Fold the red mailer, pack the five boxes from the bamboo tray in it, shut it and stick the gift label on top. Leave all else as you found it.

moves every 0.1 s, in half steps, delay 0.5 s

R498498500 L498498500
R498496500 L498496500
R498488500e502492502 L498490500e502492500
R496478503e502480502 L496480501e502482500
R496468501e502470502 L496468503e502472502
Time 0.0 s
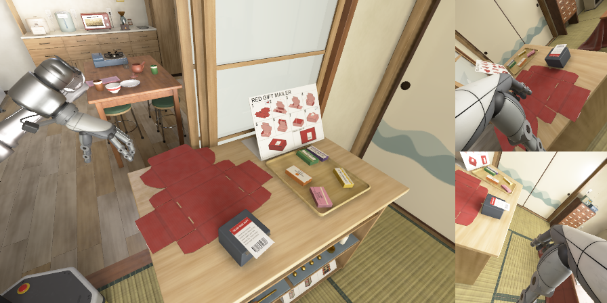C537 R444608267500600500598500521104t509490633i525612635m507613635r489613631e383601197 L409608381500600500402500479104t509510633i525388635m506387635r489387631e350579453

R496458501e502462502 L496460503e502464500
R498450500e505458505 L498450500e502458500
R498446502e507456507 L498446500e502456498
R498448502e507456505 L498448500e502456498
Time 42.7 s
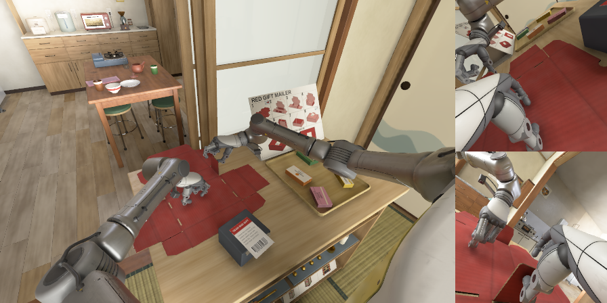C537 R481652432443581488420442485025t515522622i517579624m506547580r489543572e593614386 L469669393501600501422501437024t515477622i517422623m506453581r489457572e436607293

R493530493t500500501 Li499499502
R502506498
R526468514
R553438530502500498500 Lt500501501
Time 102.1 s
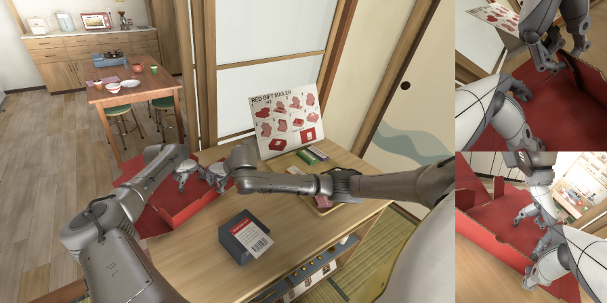C537 R489658395500600500428500570000t518539621i519562623m507548568r489547560e592630372 L464666410500600502432501427084t510500633i525400635m506400634r489456568e441595308

R507432519500490502500i500500499
R521438529503476504500t500500499i500501500m500500498
R542460548503454510500t499496500i499505500m500500502r500499504 Lr500500501
R562480563506436513500t499492500i499508500m500500506r500499506
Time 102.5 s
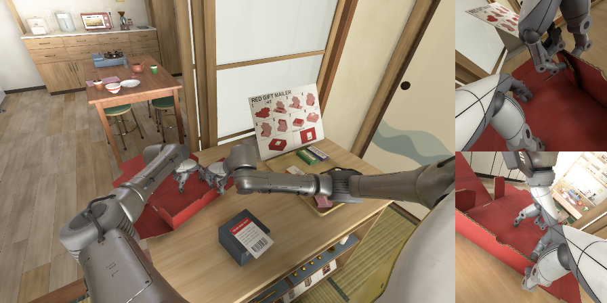C537 R488657395500600500428500570002t518538622i519564623m507547572r489545564e592630372 L464666410500600502432501427084t510500633i525400635m506400634r489457569e441595308

R574490572506426515500t498489500i498510500r500499506
R567490567506430515500t498488500i499511500m500500507r500499506
R541492542502458512500m500499505
R515496516499484506500m500499504r500499503
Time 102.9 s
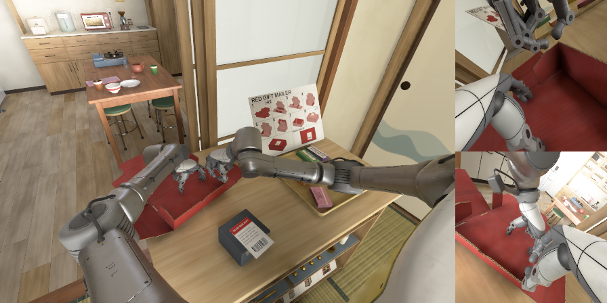C537 R492644401497600502417496556003t518537622i519564623m507548569r489545561e598622380 L464666410500600502432501427084t510500633i525399635m506400634r489456570e441595308

Rr500500502
Rm500500501r500500501
R504504501500496500500 L500524490498498498500t500495501i500503500m500503501
R523514503499480506500 L502502488498496498500t500489501i500505501m500506501r500500499
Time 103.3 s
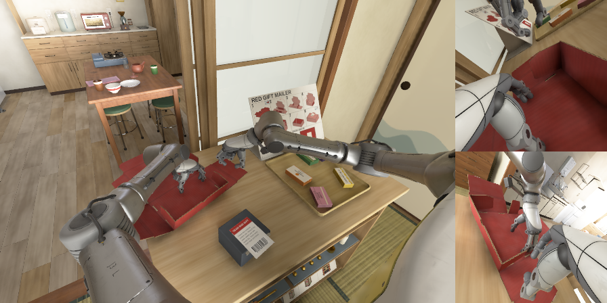C537 R503642413487599503402487517020t516526622i517576623m507548577r489544569e616613386 L464666410500600502432501427084t510500633i525400635m506400634r489456571e441595308

R543526504498466512500 L504476483498488498500t501483501i500509501m500509501r500500497
R555530504496458517500 L506446471500464500500t501481500i500509501m501511500
R559528499497454519500 L513424455502442500500t500485499i500509500m500509499r500500497
R557526499497454519500 L519420442504430499500t500487498i500510499m500510499r500500497
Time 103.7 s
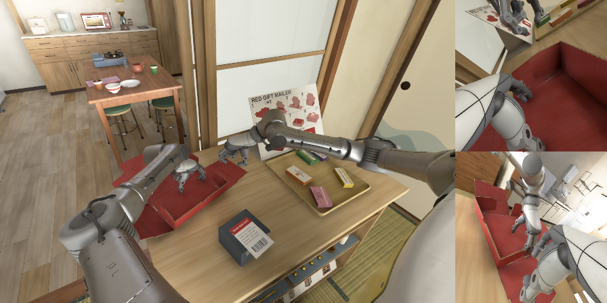C537 R504642413486599502402486514024t515523622i517578623m507547580r489544571e619610387 L464666410500600502432501427084t510500633i525400635m506400634r489456571e441595308

R542520500496464513500 L515438455504442497500t499504500i500498499m500501500r500500504
R522512501497482507500 L507470479t499504501i500498500m500502501
Lt500502501i501500500m500503501
L500500500500500500500t501496500i500507500m500509500
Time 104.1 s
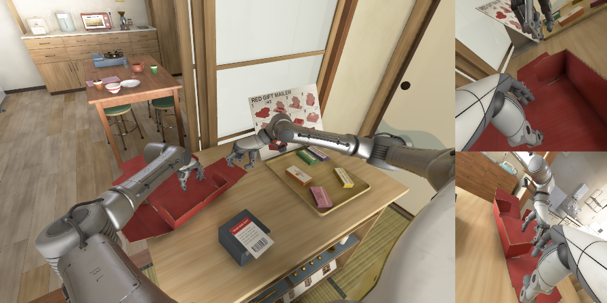C537 R514648415476597495404476486024t515523622i517578623m507547580r489544571e629606387 L465657405499600501451500413054t513481634i525410636m507411635r489456568e431592299

L500498498t501495500i500510500m500505500
Lt501495500i500507500m500505500
Li500505500m500503500
R502498498500498500500 L499496496500498500500m500502500
